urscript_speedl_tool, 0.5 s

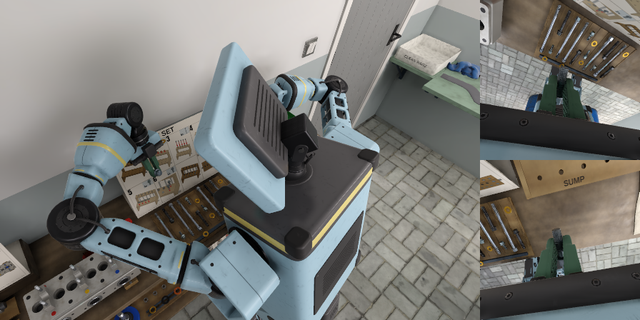R 125 784 782, 1 100 0, 77 0 64, 10. L -225 714 544, 27 95 -19, 59 -1 80, 10. Base. Camera 1002, 5 76 65, 100 -7 0

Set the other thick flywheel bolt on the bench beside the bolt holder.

speedl(in_tool([0.000, 0.000, 0.000, 0.00, 0.00, 0.00]), a=5) # right
rq_move(255) # right
speedl(in_tool([0.000, 0.000, 0.000, 0.00, 0.00, 0.00]), a=5) # left
rq_move(255) # left
set_base([-0.014, -0.175, -0.011])
